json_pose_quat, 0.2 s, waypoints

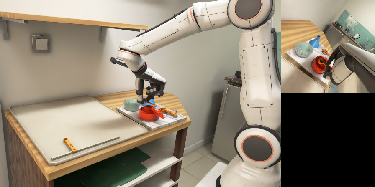R 553 -116 990, 0 -11 -99, -3 -99 11, 0, tips 25 52 154, 26 79 156, 9 63 94, -15 60 84, -31 58 76. Base. Camera -15 648 1328, 60 -75 -30, -76 -64 9
{"arm": {"position": [0.553, -0.116, 0.990], "rotation": [0.056, 0.998, -0.014, 0.001], "gripper": 0.000, "thumb": [0.025, 0.052, 0.154], "index": [0.026, 0.079, 0.156], "middle": [0.009, 0.063, 0.094], "ring": [-0.015, 0.060, 0.084], "little": [-0.031, 0.058, 0.076]}, "base": [0.000, 0.000, 0.000]}

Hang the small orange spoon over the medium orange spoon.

{"arm": {"position": [0.545, -0.182, 0.988], "rotation": [0.063, 0.998, -0.018, 0.002], "thumb": [0.024, 0.054, 0.153], "index": [0.027, 0.077, 0.155], "middle": [0.009, 0.062, 0.095], "little": [-0.030, 0.058, 0.077]}}
